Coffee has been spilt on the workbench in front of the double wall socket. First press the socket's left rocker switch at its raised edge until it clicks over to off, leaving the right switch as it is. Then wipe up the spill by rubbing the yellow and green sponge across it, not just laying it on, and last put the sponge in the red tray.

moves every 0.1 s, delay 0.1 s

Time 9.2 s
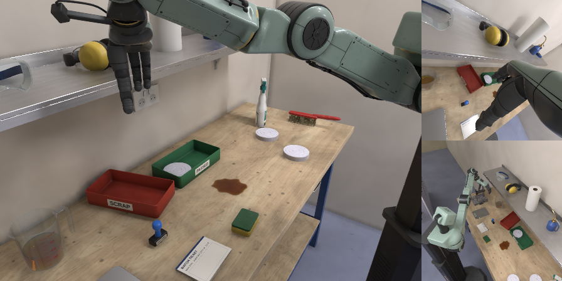C528 R455557409500600500484500599115t519487648i527625649m505626650r484626645e541525408

hold
R497506499501500501500
R492517498503499501500
R490523496505498501500e492530492
R490522496505498501500e490539491
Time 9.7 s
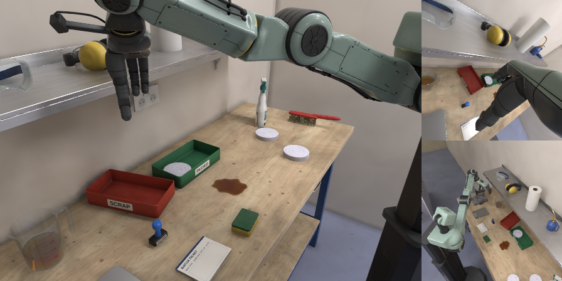C528 R453562408499600503482497598115t519487648i527625649m505626650r484626645e540528407

R492520497504498501500
R493520497504498501500
R494520497504498502500
R492528497506497502500
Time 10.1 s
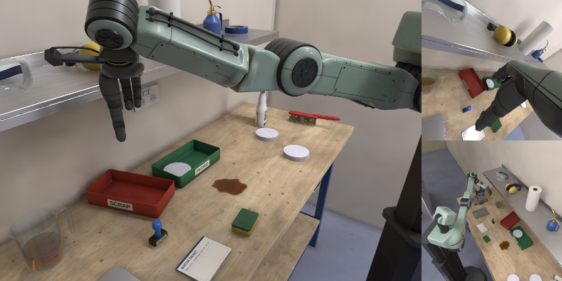C528 R449570407498600509480491598115t519487648i527625649m505626650r484626645e537541404

R486543496510496502500
R483551498513495502500
R484551503514494502500
R487544510512495503500
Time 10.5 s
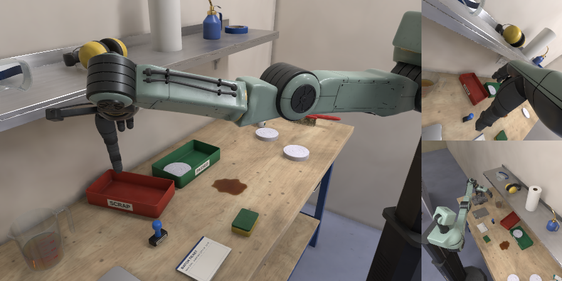C528 R443589407494597525474475593115t519487648i527625649m505626650r484626645e536553400

R491534516510496503500
R493529519509497503500
R495525523508498503500
R498522527507499503500
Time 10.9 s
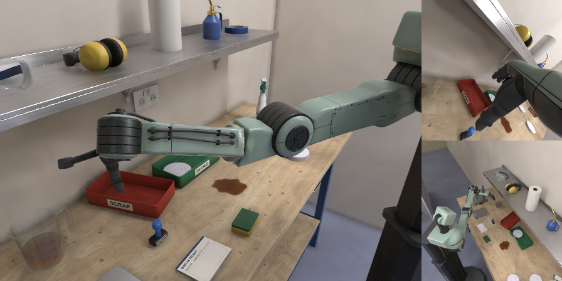C528 R439603413490592537470461587115t519487648i527625649m505626650r484626645e536574400

R501520530507499503500
R502518535506498503500
R505517541506498503500
R507516546506498504500
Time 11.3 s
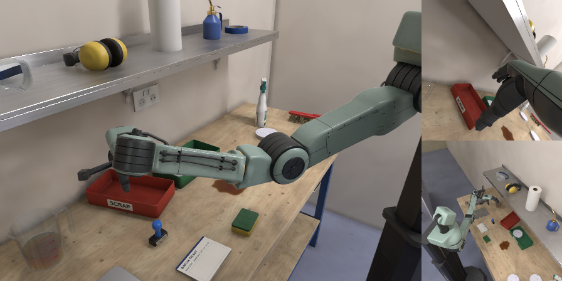C528 R438611427485588546469452582115t519487648i527625649m505626650r484626645e539596406

R508515549505497504500
R510512552505497503500
R511510552505496503500
R510509552505495503500
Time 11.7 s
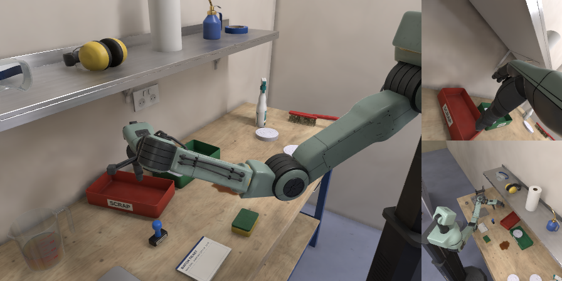C528 R442618451478582552468443576115t519487648i527625649m505626650r484626645e546617418

R510507552505495503500
R511506552505494503500
R511505552506492503500
R511504553506491503500
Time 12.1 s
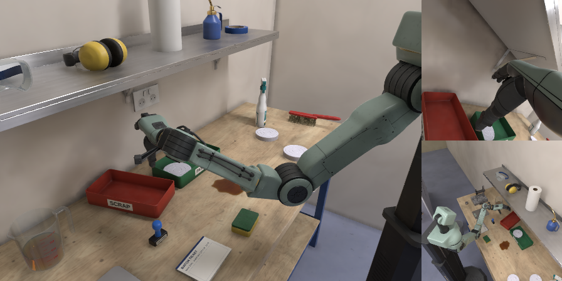C528 R446620471470578555464438570115t519487648i527625649m505626650r484626645e555632431

R510503553505491503500
R510502553505490503500
R511502553505488503500
R511502553505487503500
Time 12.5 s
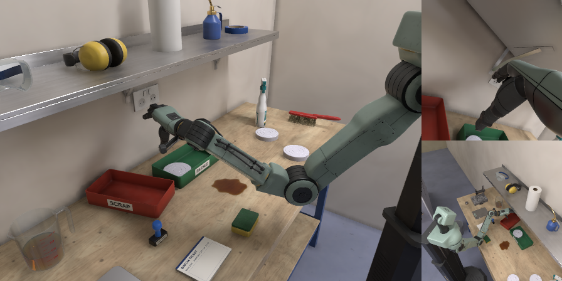C528 R451622498458572555456431557115t519487648i527625649m505626650r484626645e565642444

R512502554504488504500
R514501554503488505500
R515501553503489504500
R517500551502490504500
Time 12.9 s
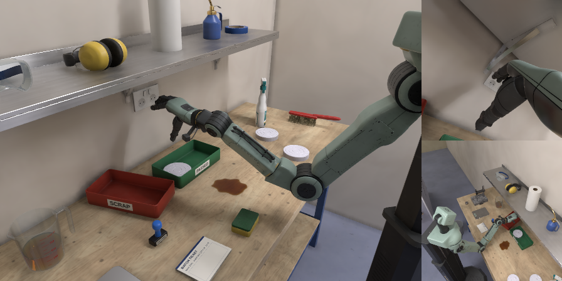C528 R456622521445566550450425544115t519487648i527625649m505626650r484626645e576648457

R519500549501491504500
R518501542501493502500
R514502531500495501500
R508501518
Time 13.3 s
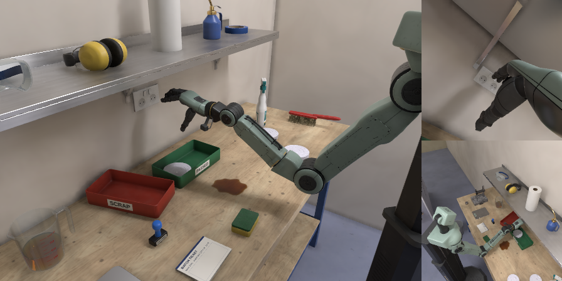C528 R463622540437563545448422536115t519487648i527625649m505626650r484626645e583650468

R503500507
hold
R500500500
hold
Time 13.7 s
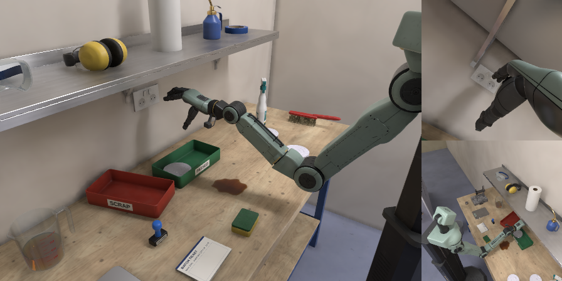C528 R465622543436563544448422536115t519487648i527625649m505626650r484626645e584650470

Rt506503501i500503499m500501500
Rt540528502i502515493m500510499r500504499
Rt567563487i504532481m500526494r498516495
Rt561593462i506539472m500543483r496530486
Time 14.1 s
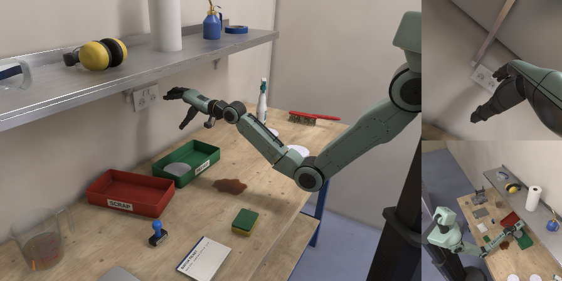C528 R465622543436563544448422536111t548504650i528634646m505633649r484629645e584650470

Rt515600445i505532474m501538480r495536477
Rt482572457m501526481r496523484
Rt476537477i502507492m500513488r498512490
Rt489509496i501501499m500505496
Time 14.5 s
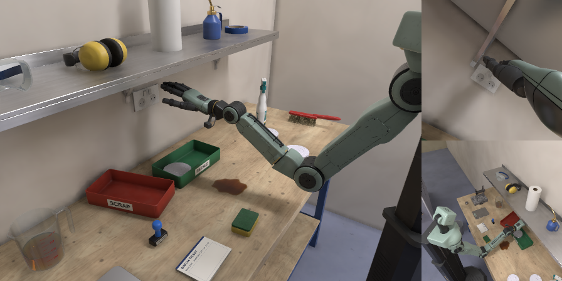C528 R465622543436563544448422536044t585610597i534669620m506677629r479666624e584650470

Rt494497507i502495505m500477517r500490508
Rt491487516i502481516m500407524r504435524
Rt481481518i503472520m501374478r507386493
Rt472481513m501406433r508398442
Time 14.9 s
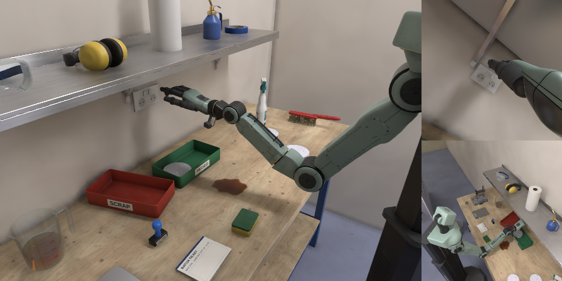C528 R465622543436563544448422536003t566612604i536656632m506612651r482622644e584650470

Rt480487505i501487507m501464440r500451429
Rt489493502i499490505r501493459
Rt498496501i499492504m500500492r501501488
Rt500497501m500501494r501500497
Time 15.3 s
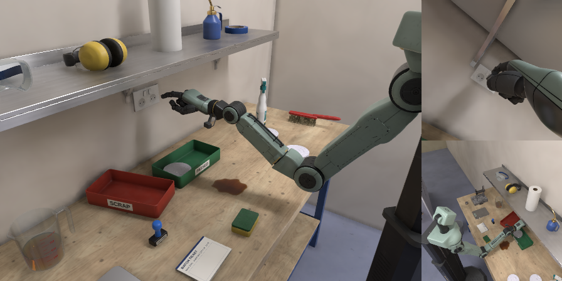C528 R465622543436563544448422536000t542596613i537636643m507547583r486545574e584650470

R495499503t500498500
R487499508
R478499513
R471498518
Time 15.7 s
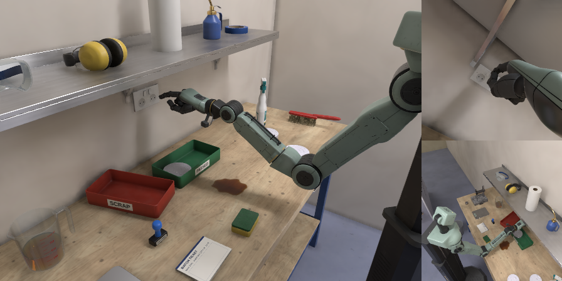C528 R462622545436563544448422536000t541593613i537632645m507548577r487545571e582648472

R471497519501499500500
R478498515
R487499509
R495499504
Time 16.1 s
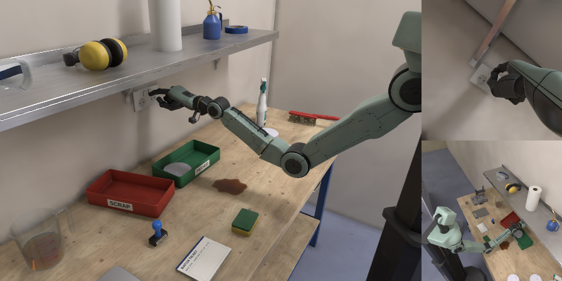C528 R450621553436563544447422535000t541593613i537632645m507548577r487545571e573640477

hold
hold
hold
R499500501
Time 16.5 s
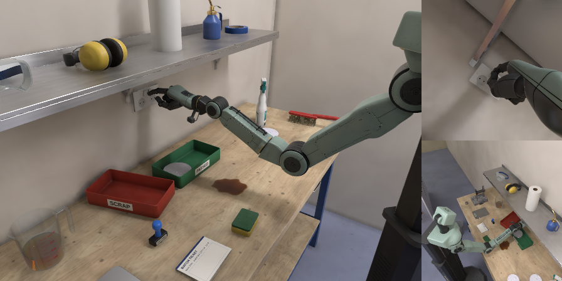C528 R449621553436563544448422535000t541593613i537632645m507548577r487545571e572639478

R497500502
R496499503
R496499503
R497500502
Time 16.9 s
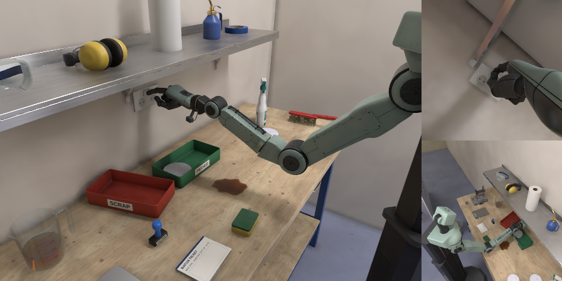C528 R448621554435563544448422535000t541593613i537632645m507548577r487545571e571638479

R498501502
R497500502
R497499502
R497499502
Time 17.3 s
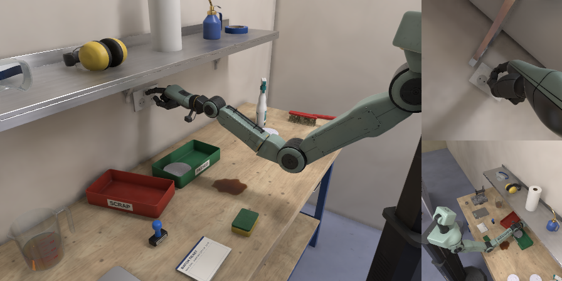C528 R446621555436563544448422535000t541593613i537632645m507548577r487545571e570637479

R497500502
R498500502
R498500502
R497500502
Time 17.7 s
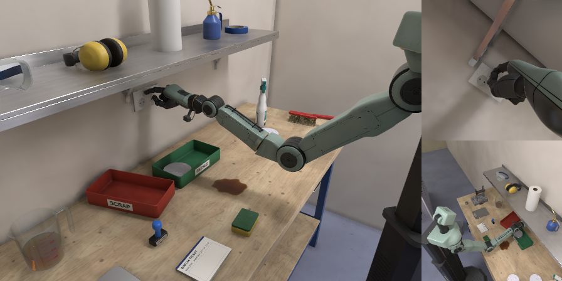C528 R445621556435563544448422534000t541593613i537631645m507548577r487545571e569636480

R496501503
R495502504i501502499
R500502501i501504498
Ri501505498
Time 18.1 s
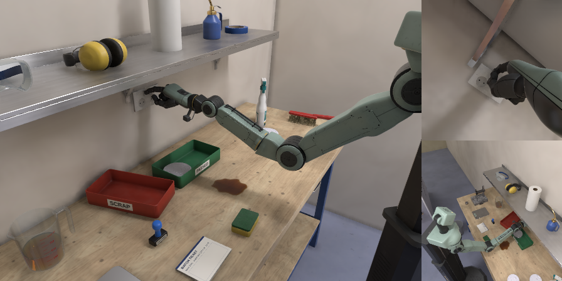C528 R445620556435562544449421534000t541593613i537629646m507548577r487545571e569635481

hold
R499501500
hold
hold
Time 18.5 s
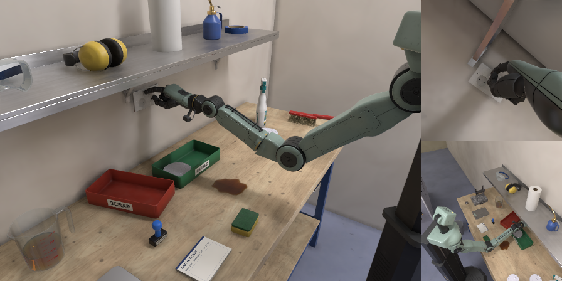C528 R445621556435562544448422534000t541593613i537632645m507548577r487545571e569635480

R507501495
R516501489
R527501481i500499500
R535499475
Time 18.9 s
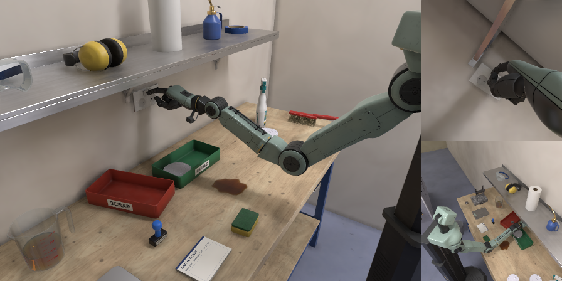C528 R450621553435563544448422534000t541593613i537633644m507548577r487545571e572638478

R535500475
R528500480
R515501489
R504501496
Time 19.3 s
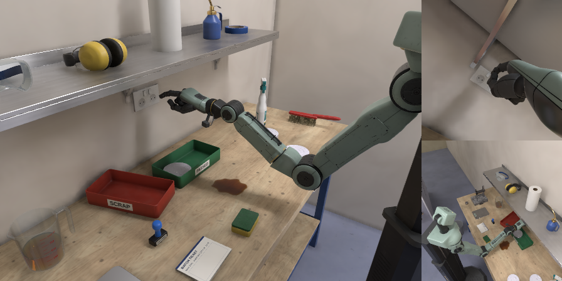C528 R463621543435562544448422534000t541593613i537632645m507548577r487545571e582648471

hold
R500500500
hold
Rt500492509i498499501m500499505r500500501
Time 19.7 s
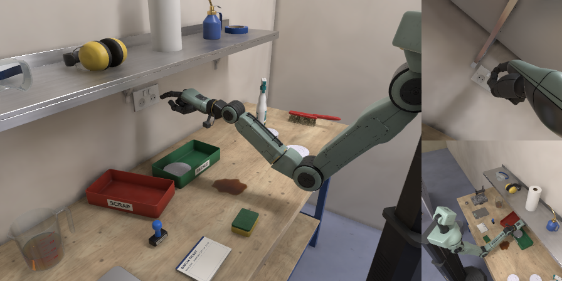C528 R463621543436563544448422535000t541593613i537632645m507548577r487545571e583649471

Rt496467529i495497503m500500526r500497516
Rt489434536i492495504m499531561r498512553
Rt483411523i492492504m498569563r497556570
Rt484435507i495496502m499565538r497575552
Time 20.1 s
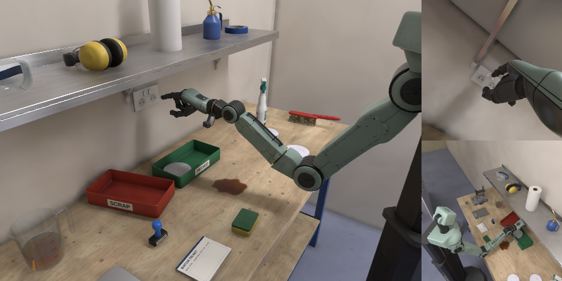C528 R463621543436563544448422535012t537559643i532630647m507551612r487541596e583649471

Rt489461496m499538509r499564517
Rt494484496m500520500
Rr500513497
Rm500507499
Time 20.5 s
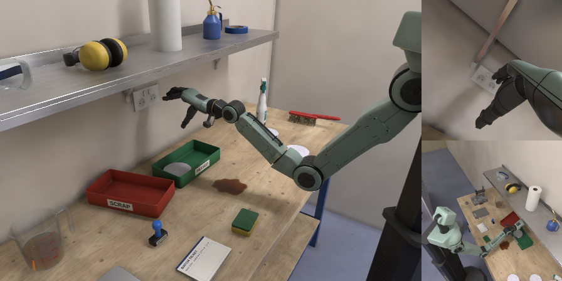C528 R463621543435563544448422535115t520489648i527623650m505622651r484623646e583649471

R502501497t500503501i500498501m500497500r500499499
R506504489501501497500t500507501i500494500m500492500r500494500
R512508478503502494500t500510501i500491500m500489500r500491500
R517512467504502492500t500510500i500491500m500489500r500490500
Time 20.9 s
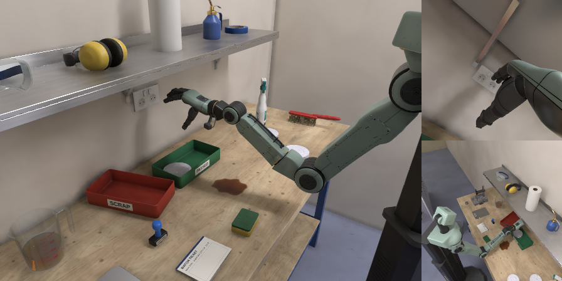C528 R465623540438564545446423534106t519494649i527618650m505619650r484621645e584650469

R521514460505502490500t500510500i500491500m500490500r500490500
R523515457505502489500t500505500i500496500m500495500r500494500
R524516457505502489500t500504500i500497500m500495500r500494500
R524516457505502488500t500499500i500501500m500500499r500495500
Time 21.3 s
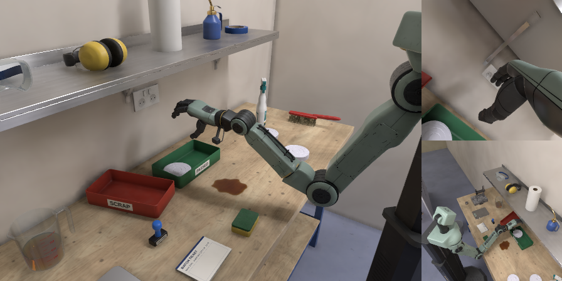C528 R475629522449569552436429530086t520504649i527609650m505608650r484610645e591656459

R524516457505502488500t500509500i500495500m500498499
R524516456504501488500t500501500i500499500m500498500
R524516456504501488500m500499501
R524516457503502487500t500512500i500493500m500495500
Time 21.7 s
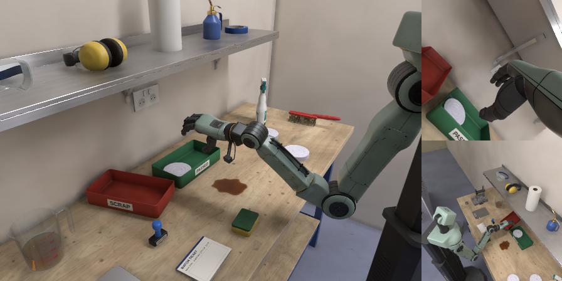C528 R486636503462572558425439527079t520508649i527606650m505606650r484606645e600661449

R524517457503502487500t500500499i500499500m500499500
R523517457503501487500m500501500
R524517457502501487500i501503500
R525516458501502487500t500498500m500501500
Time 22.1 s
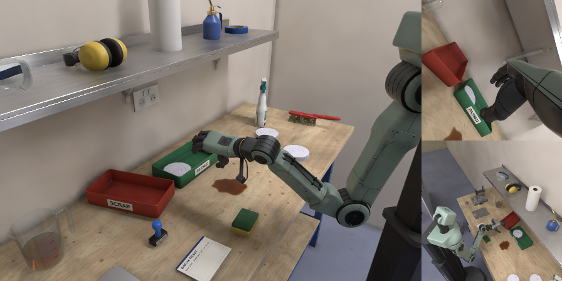C528 R496642487475574562417450526076t519509648i527605650m505604650r484606645e607663442

R525516458501502486500
R524516457500501486500
R524517457500501487500
R525517458499502487500
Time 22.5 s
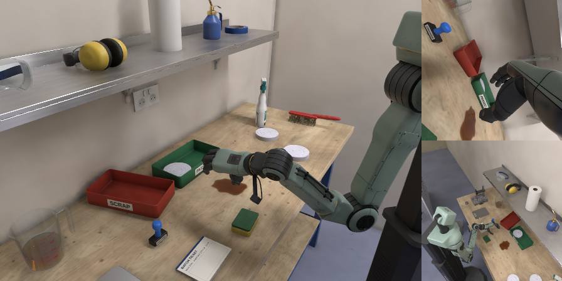C528 R508650466492577564409468527079t519507648i528605650m505605650r484606645e611664438

R525517459499502487500
R523516460498502487500
R521514463498502488500
R517511471498501490500
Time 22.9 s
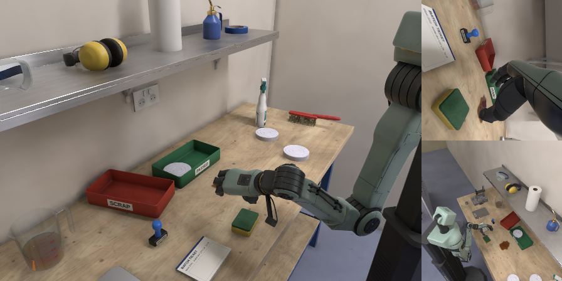C528 R520657449507577563406485529079t519507648i528605650m505605650r484606645e612664434

R511508481498501493500
R505504491
R501501497
hold
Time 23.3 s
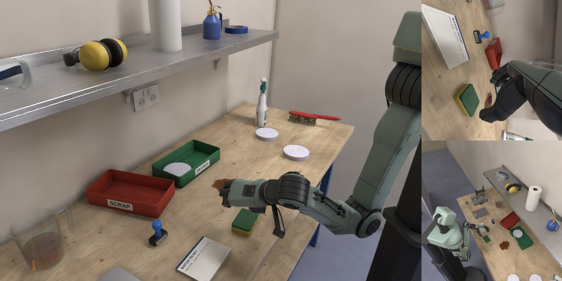C528 R524660442514577562405492531079t519507648i528605650m505605650r484606645e610663431

hold
R502508505500504499500t500497500i500502500m500502500r500502500
R503518511500509499500t500496500i500503500m500504500r500504500
R504528515500510500500m500503500
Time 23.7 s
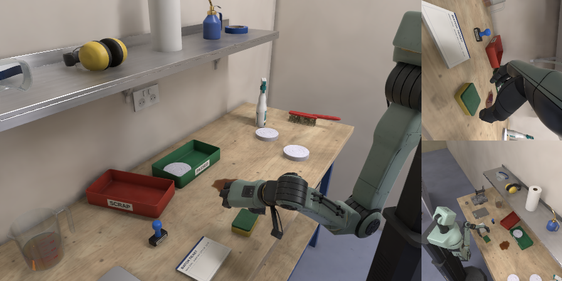C528 R525663443517577561406493535081t519506648i528607650m505606650r484607645e610663431

R504534514500509500500
R504532510
R503526506
R502519503
